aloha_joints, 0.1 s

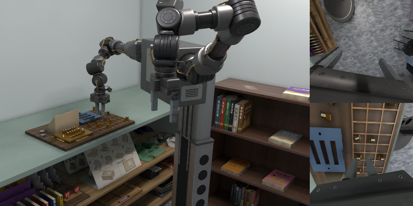R joints 86 84 -117 134 -67 -21 95, 260 -457 90, 0 1 -100, -65 76 1, 25. L joints -9 130 13 113 -74 36 126, 383 505 420, 0 0 -100, 0 100 0, 110. Torso joints 840. Base. Camera 888 1362 762, -46 -84 -30, -88 47 4
[-0.156, 2.263, 0.228, 1.966, -1.289, 0.632, 2.197, 1.00, 1.504, 1.473, -2.046, 2.341, -1.163, -0.367, 1.660, 0.22, 0.840, 0.000, 0.000, 0.000]

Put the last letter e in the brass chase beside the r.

[-0.161, 2.265, 0.229, 1.963, -1.288, 0.631, 2.196, 1.00, 1.460, 1.632, -2.061, 2.315, -1.102, -0.385, 1.392, 0.22, 0.840, 0.000, 0.000, 0.000]
